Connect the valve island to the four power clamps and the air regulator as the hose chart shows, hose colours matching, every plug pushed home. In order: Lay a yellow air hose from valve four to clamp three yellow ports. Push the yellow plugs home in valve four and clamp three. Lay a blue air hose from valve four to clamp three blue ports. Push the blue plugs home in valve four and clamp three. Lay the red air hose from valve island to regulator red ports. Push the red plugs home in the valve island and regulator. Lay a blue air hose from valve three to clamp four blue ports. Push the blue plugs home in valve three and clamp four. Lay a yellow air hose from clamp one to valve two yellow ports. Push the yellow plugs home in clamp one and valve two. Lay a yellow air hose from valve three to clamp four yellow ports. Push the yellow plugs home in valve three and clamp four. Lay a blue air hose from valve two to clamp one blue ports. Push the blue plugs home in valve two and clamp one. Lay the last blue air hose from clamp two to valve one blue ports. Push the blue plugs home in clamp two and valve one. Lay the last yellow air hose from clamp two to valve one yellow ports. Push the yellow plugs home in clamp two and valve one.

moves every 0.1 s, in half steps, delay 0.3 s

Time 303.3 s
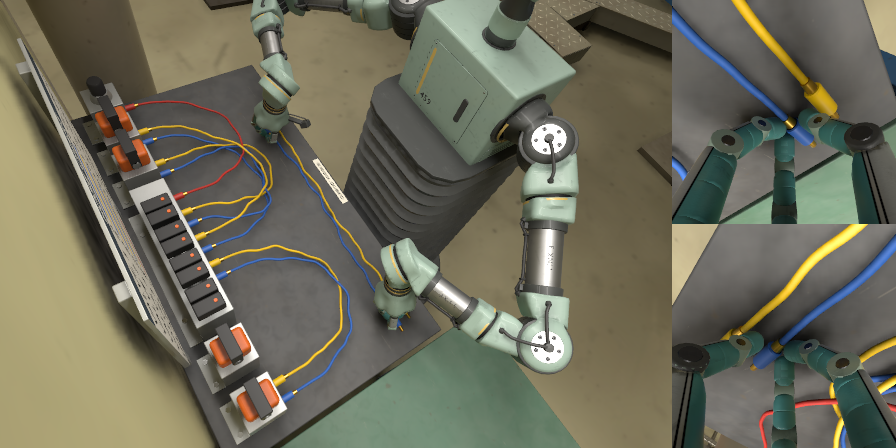C560 R484736442487597520435507424014t500472647i508504647m493504647e483667500 L567736314515597482591493540010t500523650i506497647m492496647e618675288

Lt500490497i500500499m501502499
Lt500487495i498502499m502503499
Lt500487495i497504499m502505499
Rt500504501 Lt500487495i498504500m502508499
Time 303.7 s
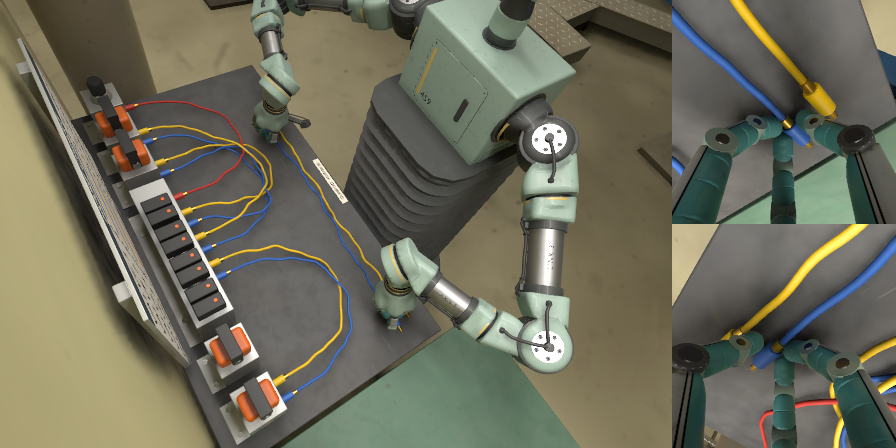C560 R484736442487597519435507424014t500472647i508504647m493504647e483667500 L567736314516597482591493540010t500520651i509494647m493494647e617675288

Rt500503501 Lt500487495i499505500m503508498
Rt500503501
Rt500503501
Rt500503501
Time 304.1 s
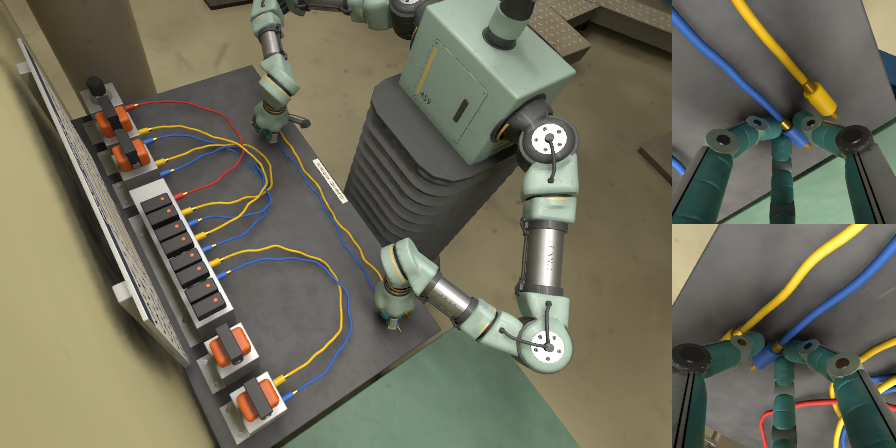C560 R484736442487597520435507424013t500474647i508504647m493504647e483667500 L567736314516597482591493540009t500518650i508494647m493493648e617675288

Rt500504501
Rt500504501
Rt500504501
Rt500504500
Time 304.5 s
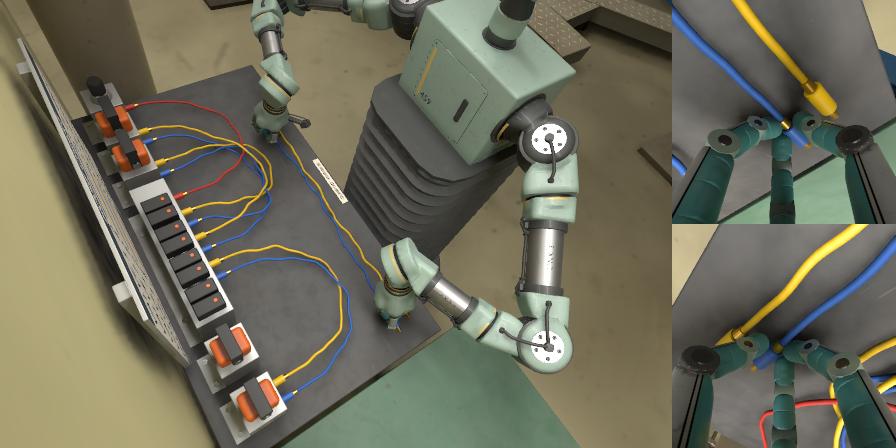C560 R484736442487597520435507424011t500477649i508504647m493504647e483667500 L567735314515597482591493540009t500518650i508494648m493493648e617675288

Rt500505500i499499499m500499500
Rt500506499i498498498m500498500
Rt500507499m501497500
Rt500510497i497497498m501496500
